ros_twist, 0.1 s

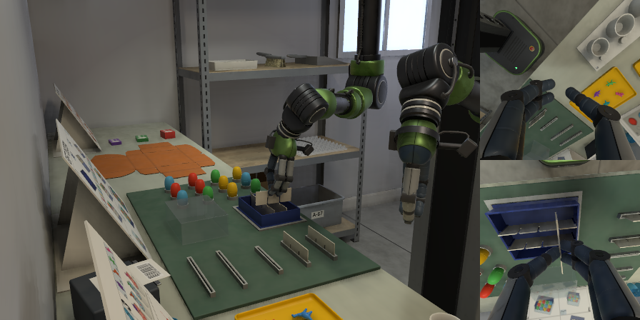R 416 -126 890, 25 6 -97, -2 100 6, 0, tips 0 -7 145, 12 7 146, -12 7 146. L 379 290 981, 0 0 -100, 77 64 0, 16, tips 0 17 146, 12 -16 146, -12 -16 146. Base. Camera 905 803 1266, -38 -88 -27, -92 40 -2

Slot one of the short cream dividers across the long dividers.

right_twist: {linear: {x: 0.001, y: 0.000, z: -0.025}, angular: {x: 0.00, y: 0.00, z: 0.00}}
right_gripper: {position: 0.000}
right_thumb: {thumb_x: 0.000, thumb_y: 0.000, thumb_z: 0.000}
right_index: {index_x: 0.000, index_y: 0.000, index_z: 0.000}
right_middle: {middle_x: 0.000, middle_y: 0.000, middle_z: 0.000}
left_twist: {linear: {x: 0.000, y: 0.000, z: 0.000}, angular: {x: 0.00, y: 0.00, z: 0.00}}
left_gripper: {position: 0.015}
left_thumb: {thumb_x: 0.000, thumb_y: 0.000, thumb_z: 0.000}
left_index: {index_x: 0.000, index_y: 0.000, index_z: 0.000}
left_middle: {middle_x: 0.000, middle_y: 0.000, middle_z: 0.000}
cmd_vel: {linear: {x: 0.000, y: 0.000}, angular: {z: 0.00}}
